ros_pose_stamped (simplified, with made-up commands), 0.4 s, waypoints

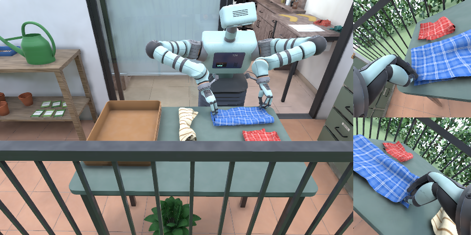R 618 -125 842, 7 27 -96, 98 14 11, 12, tips 13 27 105, 18 52 106, 3 51 105. L 570 110 841, 16 -24 -96, -82 -57 0, 0, tips 11 -45 98, 17 -39 101, 3 -46 104. Base. Camera 1523 -262 1468, -81 -4 -59, -4 100 -2
right_pose: {position: {x: 0.6184, y: -0.1245, z: 0.8423}, orientation: {x: -0.643, y: -0.753, z: -0.127, w: 0.061}}
right_gripper: {position: 0.0116}
right_thumb: {thumb_x: 0.0128, thumb_y: 0.0270, thumb_z: 0.1046}
right_index: {index_x: 0.0178, index_y: 0.0516, index_z: 0.1055}
right_middle: {middle_x: 0.0031, middle_y: 0.0508, middle_z: 0.1052}
left_pose: {position: {x: 0.5701, y: 0.1096, z: 0.8406}, orientation: {x: 0.876, y: -0.460, z: 0.130, w: 0.069}}
left_gripper: {position: 0.0000}
left_thumb: {thumb_x: 0.0107, thumb_y: -0.0450, thumb_z: 0.0981}
left_index: {index_x: 0.0171, index_y: -0.0385, index_z: 0.1009}
left_middle: {middle_x: 0.0033, middle_y: -0.0464, middle_z: 0.1040}
base: {forward: 0.0000, left: 0.0000, turn_left: 0.000}

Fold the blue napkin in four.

right_pose: {position: {x: 0.6119, y: -0.1260, z: 0.8421}, orientation: {x: -0.646, y: -0.752, z: -0.108, w: 0.079}}
right_gripper: {position: 0.0255}
right_thumb: {thumb_x: 0.0127, thumb_y: 0.0198, thumb_z: 0.1042}
right_index: {index_x: 0.0177, index_y: 0.0582, index_z: 0.1057}
right_middle: {middle_x: 0.0031, middle_y: 0.0591, middle_z: 0.1053}
left_pose: {position: {x: 0.5654, y: 0.1083, z: 0.8409}, orientation: {x: 0.867, y: -0.479, z: 0.123, w: 0.068}}
left_gripper: {position: 0.0353}
left_thumb: {thumb_x: 0.0139, thumb_y: -0.0137, thumb_z: 0.1051}
left_index: {index_x: 0.0178, index_y: -0.0584, index_z: 0.1052}
left_middle: {middle_x: 0.0037, middle_y: -0.0606, middle_z: 0.1052}
base: {forward: -0.0001, left: 0.0000, turn_left: 0.000}
